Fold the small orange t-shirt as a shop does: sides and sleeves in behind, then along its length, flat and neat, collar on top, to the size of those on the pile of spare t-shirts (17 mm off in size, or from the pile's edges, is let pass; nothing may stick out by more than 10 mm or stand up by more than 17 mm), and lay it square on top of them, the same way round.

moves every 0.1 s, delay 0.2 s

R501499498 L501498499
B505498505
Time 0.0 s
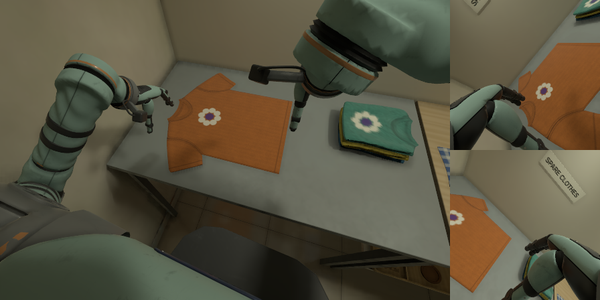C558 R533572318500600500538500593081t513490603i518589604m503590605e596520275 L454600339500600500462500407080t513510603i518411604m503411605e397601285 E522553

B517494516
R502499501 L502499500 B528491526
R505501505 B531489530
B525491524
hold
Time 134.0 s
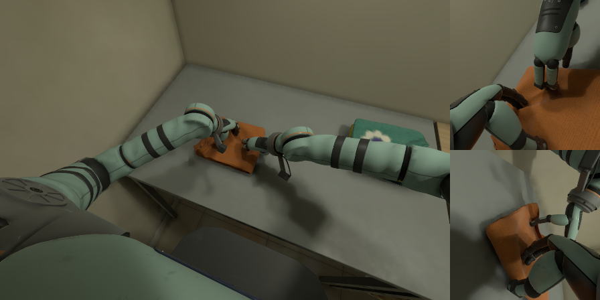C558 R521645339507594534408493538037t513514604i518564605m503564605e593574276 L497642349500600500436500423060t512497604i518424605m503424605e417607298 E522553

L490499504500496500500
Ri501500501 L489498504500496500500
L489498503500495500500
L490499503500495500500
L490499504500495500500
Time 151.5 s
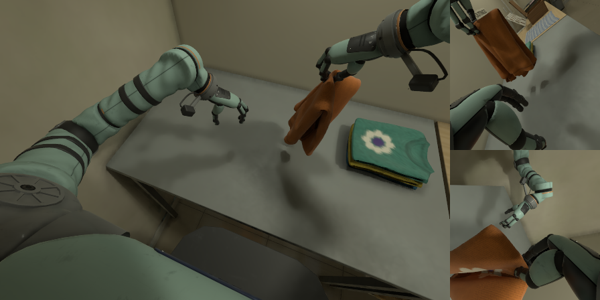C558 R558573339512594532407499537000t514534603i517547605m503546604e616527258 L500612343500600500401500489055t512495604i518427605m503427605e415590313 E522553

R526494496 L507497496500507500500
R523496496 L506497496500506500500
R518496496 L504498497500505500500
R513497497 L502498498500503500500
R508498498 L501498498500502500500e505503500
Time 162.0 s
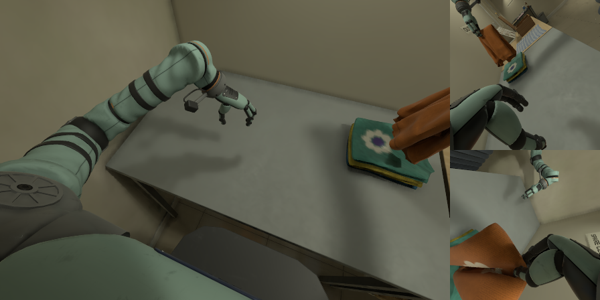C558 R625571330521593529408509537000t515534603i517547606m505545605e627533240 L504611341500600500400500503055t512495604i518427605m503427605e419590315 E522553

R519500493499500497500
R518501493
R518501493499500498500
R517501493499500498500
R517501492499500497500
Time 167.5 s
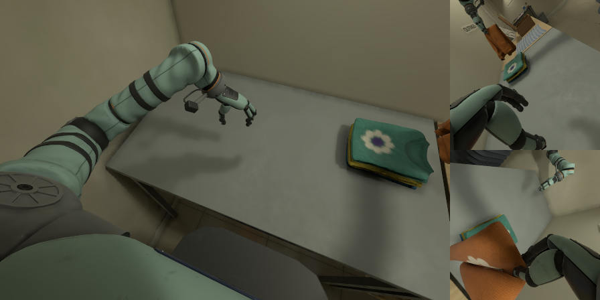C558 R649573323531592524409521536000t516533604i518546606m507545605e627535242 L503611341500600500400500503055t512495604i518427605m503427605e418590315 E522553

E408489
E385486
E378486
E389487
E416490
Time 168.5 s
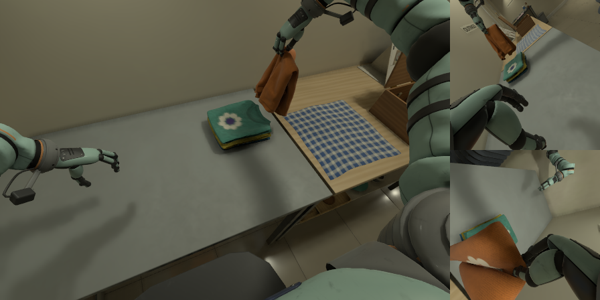C553 R546575399506592539409521463000t516533604i518546606m507545605e585537325 L428612312500600500426500433055t512495604i518427605m503427605e384592234 E478548

hold
hold
hold
hold
hold
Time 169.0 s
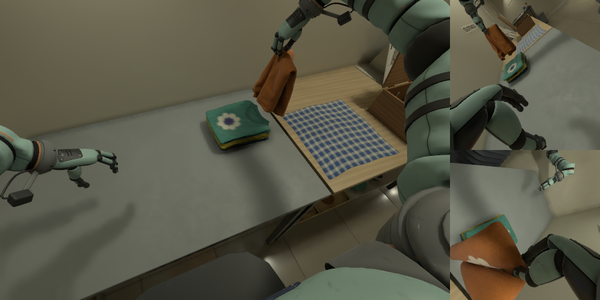C553 R545575399506592539410521463000t516533604i518546606m507545605e585537325 L427612312500600500426500433055t512495604i518427605m503427605e384592233 E478548

hold
hold
hold
hold
hold
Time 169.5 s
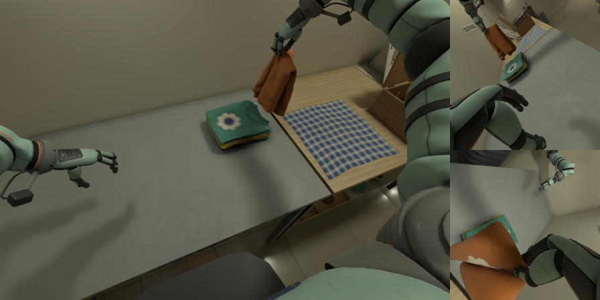C553 R546575399506592539410521463000t516533604i518546606m507545605e585537325 L427612312500600500426500433055t512495604i518427605m503427605e384592233 E478548

hold
hold
hold
hold
R502500499
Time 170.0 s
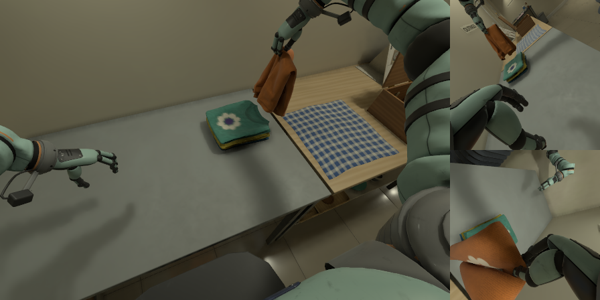C553 R546575399506592539410521463000t516533604i518546606m507545605e585537325 L427612312500600500426500433055t512495604i518427605m503427605e384592233 E478548

R505502500
R507504501501500500500
R507506501501500499500
R504508499501500498500
R499510497501500498500
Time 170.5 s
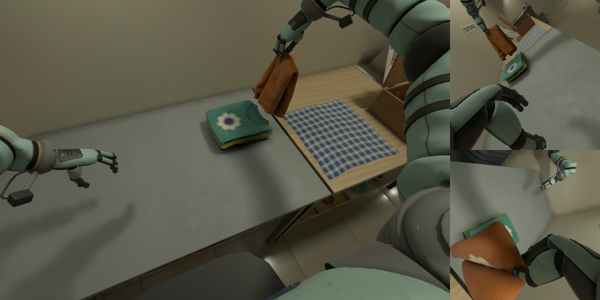C553 R548577400506592539410522463000t516533604i518546606m507545605e586538325 L427612312500600500426500433055t512495604i518427605m503427605e384592233 E478548

R493510495502500497500
R488509494502500496500
R487508493501500496500
R486507493501500497500
R486506493502500497500
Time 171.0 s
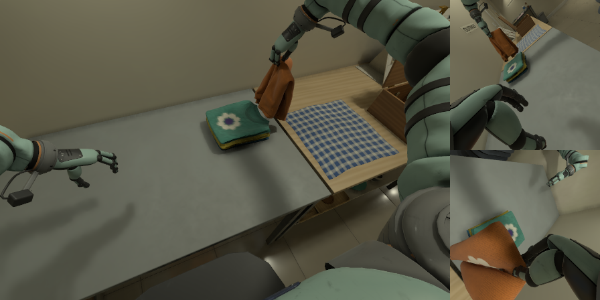C553 R545584399512590542411528464000t516533604i518546606m507545605e587540325 L427612312500600500426500433055t512495604i518427605m503427605e384592233 E478548

R486506493502500497500
R486506492501500497500
R486505492501500497500
R486505493501499497500e493497503
R486506493501500497500e493498503
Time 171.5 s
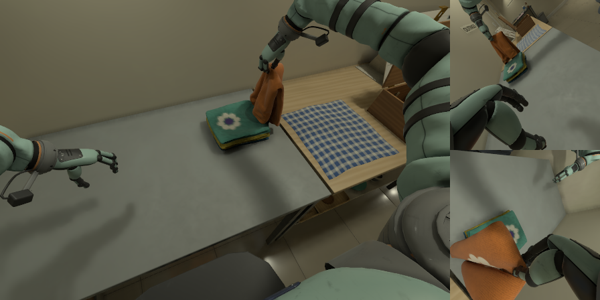C553 R537588396517588544413535465000t516533604i518546606m507545605e586540325 L427612312500600500426500433055t512495604i518427605m503427605e384592233 E478548

R487507493502500497500
R487508493501500497500
R487507494501500497500
R487507494501500496500
R488507493502500496500
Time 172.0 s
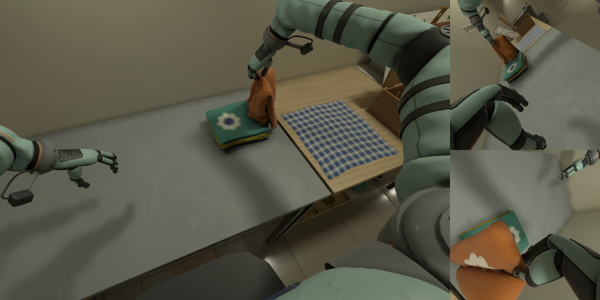C553 R530593393522586546415541466000t516533604i518546606m507545605e584540326 L427613312500600500426500433055t512495604i518427605m503427605e384592233 E478548

R488508493502500497500
R488508494501500497500
R488508494501500497500
R488509494501500497500
R488509494501500497500
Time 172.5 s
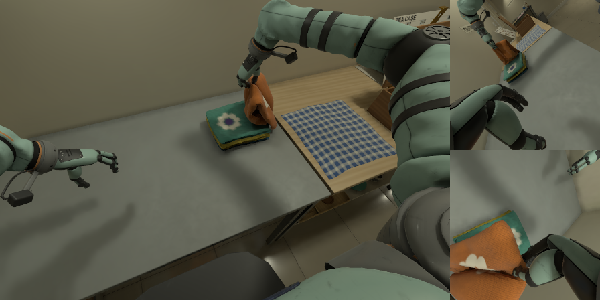C553 R523598390528583548418547467000t516533604i518546606m507545605e580541328 L427612312500600500426500433055t512495604i518427605m503427605e384592233 E478548

R488509494502500497500
R488509493502499497500
R489509494501500498500
R489509494501500498500
R489509494501500497500
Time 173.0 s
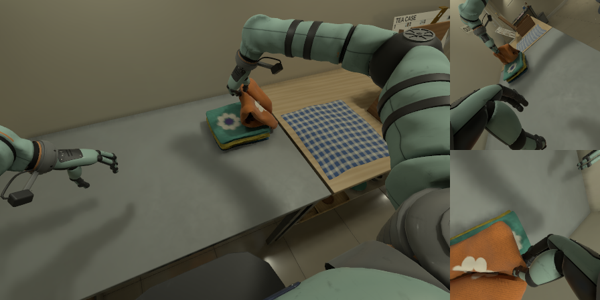C553 R517604388532580550421552468000t516533604i518546606m507545605e575543330 L427613312500600500426500433055t512495604i518427605m503427605e384592233 E478548

R488509494501500497500
R489510494502500497500
R490510494502500497500
R490510494501500497500
R489510495501500497500
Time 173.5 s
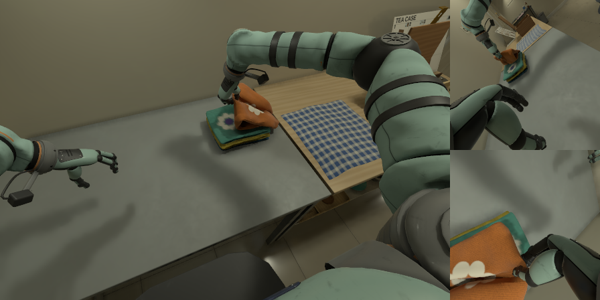C553 R511610385537577552424557470000t516533604i518546606m507545605e570546331 L427613312500600500426500433055t512495604i518427605m503427605e385592233 E478548

R490510495501500497500e484503503
R490511494502500497500
R490510495502500497500
R491510495501500497500
R493508496501500497500
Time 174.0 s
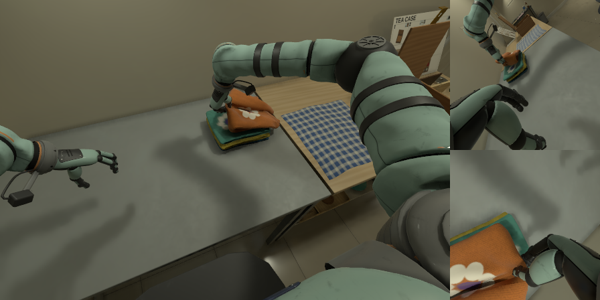C553 R505617383541573554427562471000t516533604i518546605m507545605e562548333 L427613312500600500426500433055t512495604i518427605m503427605e385592233 E478548

R495506496501500498500
R497503497501500499500
R498502498501499499500
R499500498
R500499498500500500500
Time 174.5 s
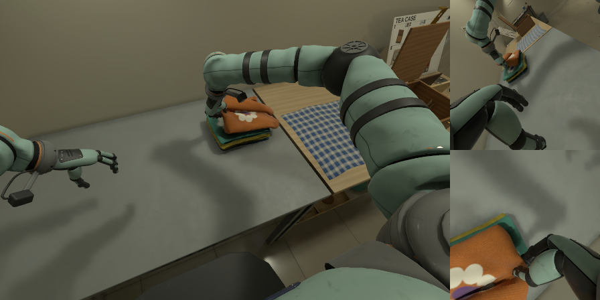C553 R502621382544571555430566472000t516533604i518546605m507545605e558550333 L427613312500600500426500433055t512495604i518427605m503427605e385592233 E478548

hold
hold
R497502498
R494505497
R494506496
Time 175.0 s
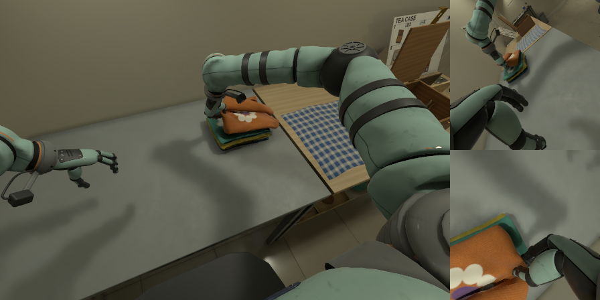C553 R502622381544571555430565472000t516533604i518546605m507545605e558550333 L427613312500600500426500433055t512495604i518427605m503427605e384592233 E478548

R494506496
R494506496
R495505497
R495504497
R496503497
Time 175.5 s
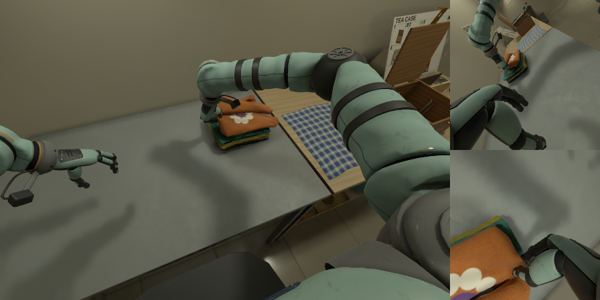C553 R498625380544571555430566472000t516533604i518546605m507545605e554553333 L427613312500600500426500433055t512495604i518427605m503427605e385592233 E478548

R498501498
R499500498
Rt501527486i498481490m497492495
Rt498511496i499493497m497497498
Rt497499500i500501499m497502500
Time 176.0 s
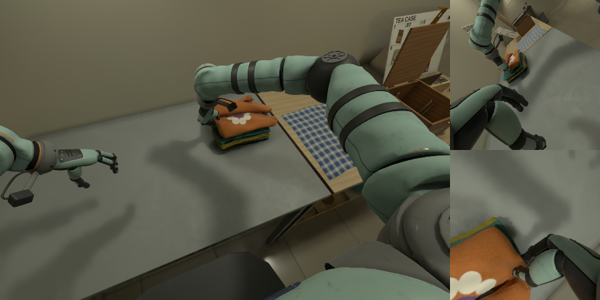C553 R497627379544571555430566472000t516533604i518546605m507545605e553554333 L427613312500600500426500433055t512495604i518427605m503427605e385592233 E478548

Rt497497501i500502500m498504501
Rt497497501
Rt497496501i500503500m499505501
Rt498497500m500503500
Rt500498500
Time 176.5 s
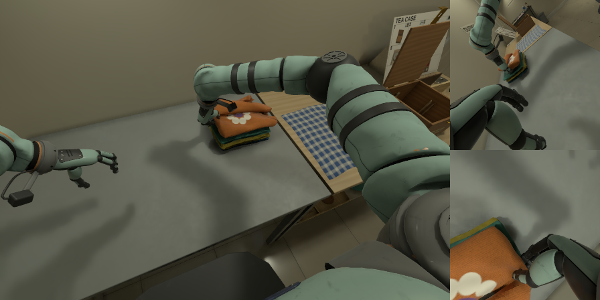C553 R497627379544571555430566472007t512529605i518549605m503549605e553554333 L427613312500600500426500433055t512495604i518427605m503427605e385592233 E478548

hold
Rt501499500i500502500m500501500
Rt501498500i500503500m500502500
Rm500502500
hold
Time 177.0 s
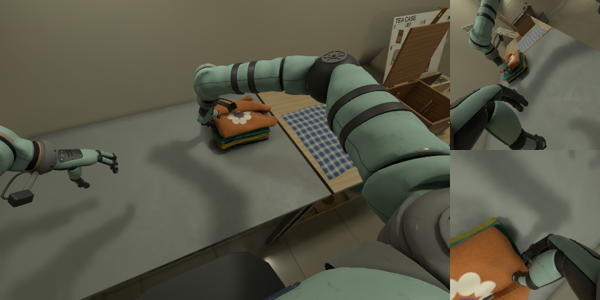C553 R497627379544571555430566472012t512527605i518552605m503552605e553554333 L427613312500600500426500433055t512495604i518427605m503427605e385592233 E478548

R501498499t500498500i500501500m500502500
Rt500497500i500502500m500503500
R500497499
hold
hold
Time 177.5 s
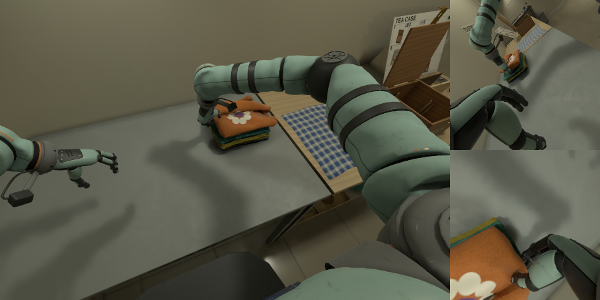C553 R497627380544571555430566472019t513524605i518555605m503555605e553554333 L427613312500600500426500433055t512495604i518427605m503427605e385592233 E478548

R501499499
Rt500498500i500502500m500502500
R501498499t500497500i500503500m500503500
hold
Rm500501500
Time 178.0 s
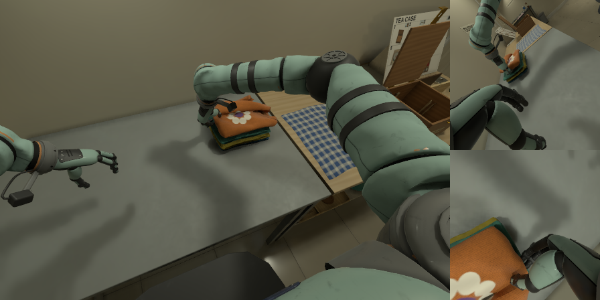C553 R497627380544571555430566472022t513522605i518557605m503557605e553554333 L427613312500600500426500433055t512495604i518427605m503427605e385592233 E478548

Ri500502500m500501500
R501498499t500497500i500503500m500502500
hold
Rm500502500
hold
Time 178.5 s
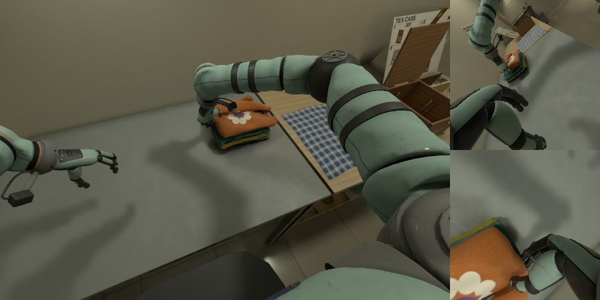C553 R497626380544571555430566472029t512519605i518560605m503560605e553554333 L427613312500600500426500433055t512495604i518427605m503427605e385592233 E478548

R501498499
Rt500498500i500502500m500502500
Rm500503500
R500497499m500502500
R500496498499501500500t500498500i500502500m500502500
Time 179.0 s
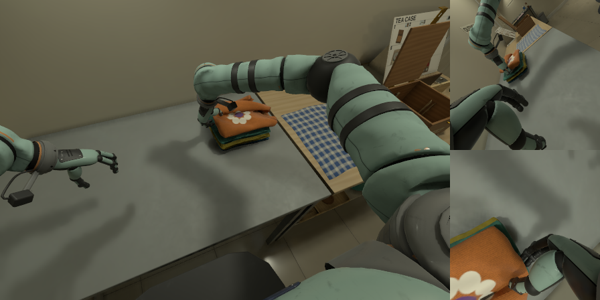C553 R497626380544571555430566472033t512517605i518562605m503562605e553554333 L427613312500600500426500433055t512495604i518427605m503427605e385592233 E478548

R499495497499501501500
R497494497t500498500
R496493497500500501500i500501500m500501500
R495491495t501498500i500501500m500501500
R494490494499500502500i500502500m500502500
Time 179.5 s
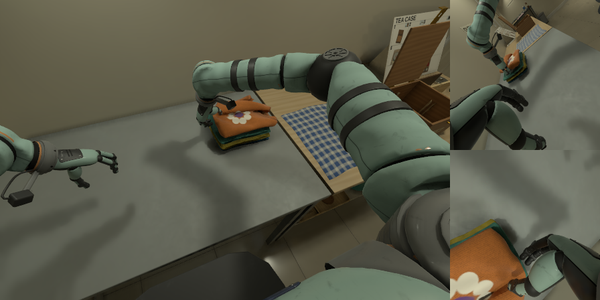C553 R495624379544572554429564472037t512515605i518564605m503564605e553552333 L427613312500600500426500433055t512495604i518427605m503427605e385592233 E478548

R493490494
R493490494t500498500m500502500
R494490494500500501500i500501500
R495489494499500502500
R496489494498500504500
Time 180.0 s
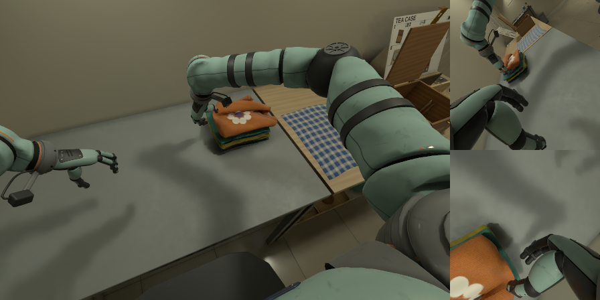C553 R491620376542573553428563471041t513513605i518566605m503567605e552550333 L427613312500600500426500433055t512495604i518427605m503427605e385592233 E478548

R496489493498501506500i499501500
R497488492498501507500
R498488491497501507500t500499500
R498488490497501507500i500501500
R497488490497501507500m500501500
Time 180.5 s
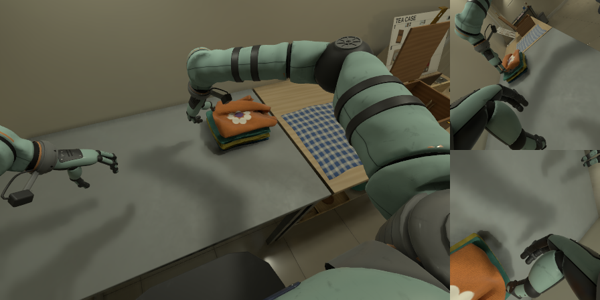C553 R489614372535580550421553470042t513512605i517567605m503567605e556548333 L427613312500600500426500433055t512495604i518427605m503427605e385592233 E478548

R498487489497501507500
R499488489498501507500
R500491493499501504500
hold
hold
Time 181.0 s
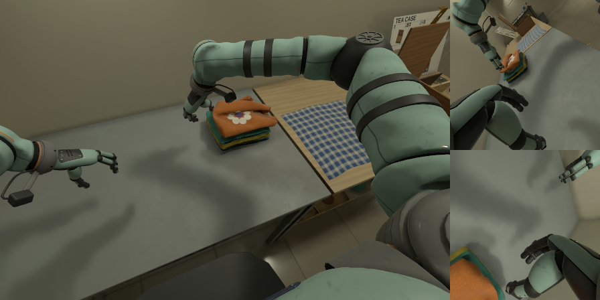C553 R487609367526585546415543469044t513511605i518567605m503568605e562546333 L427613312500600500426500433055t512495604i518427605m503427605e385592234 E478548

hold
R502499499500500501500 L499498501501500501500
R504499499499500502500 L497497503t500499500i500501500
R506498498499500503500e507499499 L495496505502500502500
R508498498500499504500 L493496507503500503500
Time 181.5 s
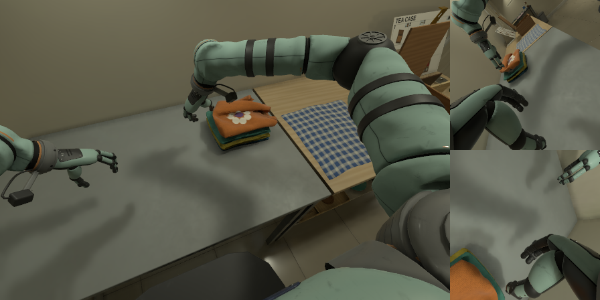C553 R488609367525586545414541469044t513511605i518567605m503568605e563546333 L427612313500600500426500433055t512494604i518427605m503427605e385592234 E478548

R510499498499499505500 L491495509504500503500i500501500m500501500
R511499498499499506500i500499500m500499500 L489494510504501503500t500498500i500502500m500502500
R511498498499499506500 L489494511504501504500t501494500i500504500
R512499498499500505500t500501500 L489495511504500504500t500498500i500502500m500502500
R512499498498500506500 L488494511504500504500t501493500i500505500m500503500
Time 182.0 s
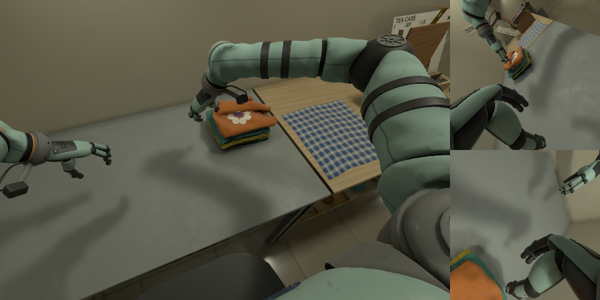C553 R492609366516588544411532467043t513511605i517567605m503567605e571546331 L421610318494600507425500434051t512492604i518429605m503429605e385591236 E478548

R511499498498499506500 L488494511504500504500t500501500i500501500m500502500
R511499497499499506500 L489494511504501503500t500501500
R511499497499499506500 L488495511504501503500t500501500m500501500
R511499497498499506500 L488495511505500504500
R511498498498499506500 L489494510505500504500m500500501
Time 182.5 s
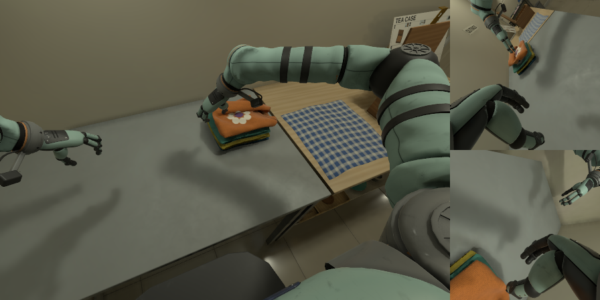C553 R498609365505591542409521465042t513512605i517567605m503567605e581549328 L414608325488598514425500434046t513490604i518432605m503431605e385589239 E478548

R511499498499499505500 L489494510504500504500t500495500i500504500m500501500e504501507
R511499497499500505500 L488495511504500504500t500498500i500502500m500502500
R511499498499500506500i500499500m500499500 L488495511504501504500t500495500i500504500
R511499498499499506500 L488494511504501504500t499500500i499500500m500502500
R511499497499499506500t500505499i500497499m500498499 L489494510504500503500i500499500
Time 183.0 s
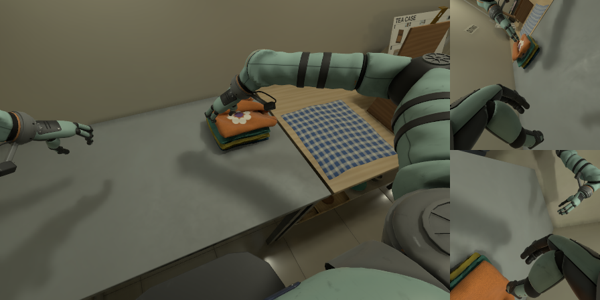C553 R503609365495592540407510464042t513512605i517567605m503567605e589550324 L407606332481596522424500435041t513487605i518434605m503433605e386589242 E478548

R510498498499499505500t500501500i500499500m500499500 L490495509504500503500t500501500i500499500m500501500
R508498498499499504500 L491496508504500503500
R506499498499500504500 L493496506503500502500i500501500
R504499498t500499500 L495496504502500502500
R503498499500500501500 L496497502
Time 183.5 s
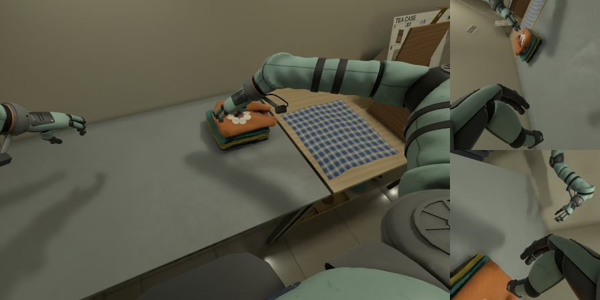C553 R508609364486592538407501462040t513513605i517565605m503565605e595552321 L401604338477593528424500435040t513487605i518434605m503434605e387588245 E478548

hold
R501499499
hold
hold
hold
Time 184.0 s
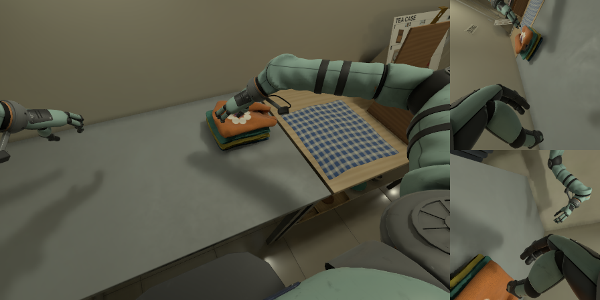C553 R509609364485591538407500462040t513513605i517565605m503565605e596552320 L400604339475593529424500435040t513487605i518435605m503434605e387587245 E478548

hold
hold
L499499498
hold
hold
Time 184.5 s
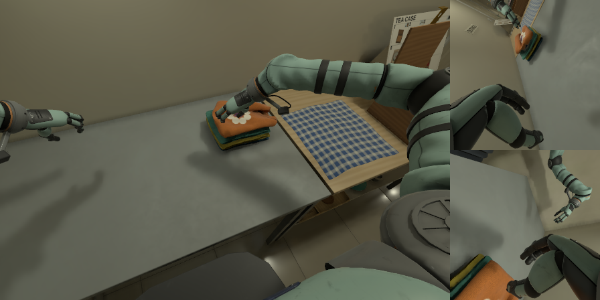C553 R509609364485591538407500462040t513513605i517565605m503565605e596552320 L400604338475593529424500435040t513487605i518435605m503434605e387587245 E478548

hold
hold
R499498498 B500499500
R497498497 B500497500
R497499497 B500496500
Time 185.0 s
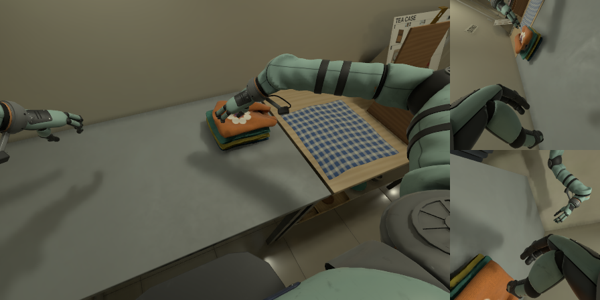C553 R509609364485591538407500462040t513513605i517565605m503565605e596552320 L400604338475593529424500435040t513487605i518435605m503434605e387587245 E478548

R497499498 B500495500
R495498497 B500494500
R493498496 B500493500
R492498496 B500492500
R492499495 B500491500
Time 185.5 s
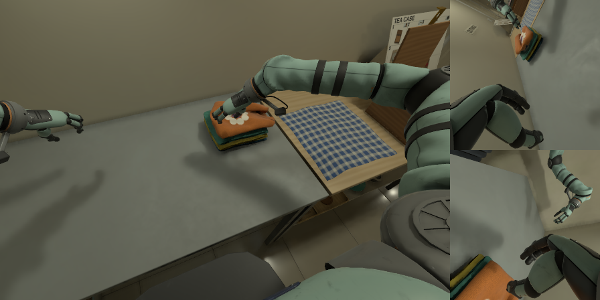C553 R506609363485591538407500463040t513513605i517565605m503565605e595553321 L400604338475593529424500435040t513487605i518435605m503434605e387587245 E478548

R491499495 B500490500
R490499495 B500488500
R490499494e492499505 B500487500
R489498494e492498505 B500487500
R488498494e491500505 B500487500
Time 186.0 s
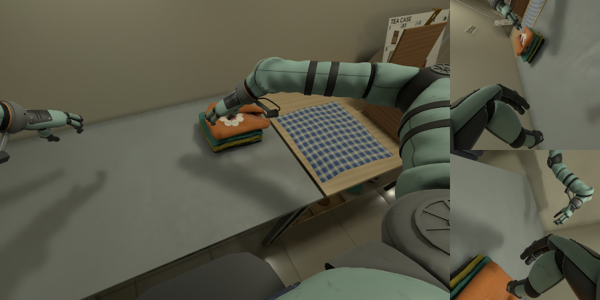C553 R500609360485591538407500462040t513513605i517565605m503565605e591552323 L400604338476593529424500435040t513487605i518435605m503434605e387587245 E478548

R486498494e490501505 B500486500
R486499493e490502505 B500485500
R486499493e490502505 L501499499 B500484500
R486498493e489501505 B500484500
R486498493e489501505 B500484500
